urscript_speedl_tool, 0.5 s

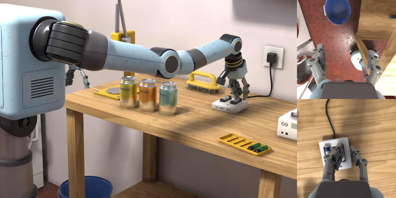R 365 537 1802, 30 90 30, 73 -1 -69, 20. L -310 623 2159, 0 100 0, 78 0 -63, 104. Camera 595, 1 30 96, 100 -2 0

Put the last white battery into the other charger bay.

speedl(in_tool([0.026, 0.002, -0.050, 0.00, 0.00, 0.00]), a=5) # right
rq_move(205) # right
speedl(in_tool([0.000, 0.000, 0.000, 0.00, 0.00, 0.00]), a=5) # left
rq_move(0) # left
